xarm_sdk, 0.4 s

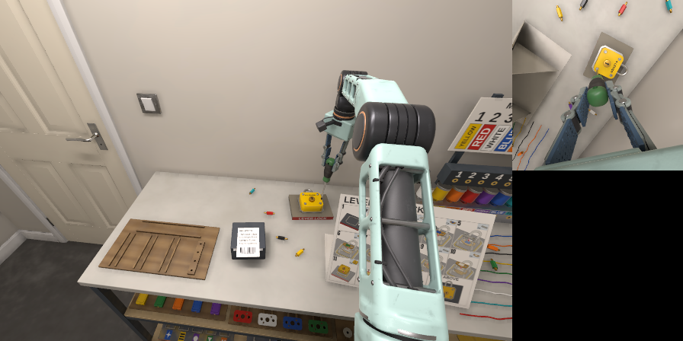R 687 -34 272, 0 1 -100, 67 74 1, 31. Base. Camera 5 146 774, 77 10 -63, 13 -99 0
arm.set_servo_cartesian([686.8, -34.0, 272.0, 179.6, 0.0, 138.1])
arm.set_gripper_position(189)
base.move(0.0, 0.0, 0.0)

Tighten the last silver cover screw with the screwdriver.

arm.set_servo_cartesian([686.8, -34.4, 254.7, 179.6, 0.0, 145.3])
arm.set_gripper_position(0)
base.move(-0.1, 0.1, 0.0)
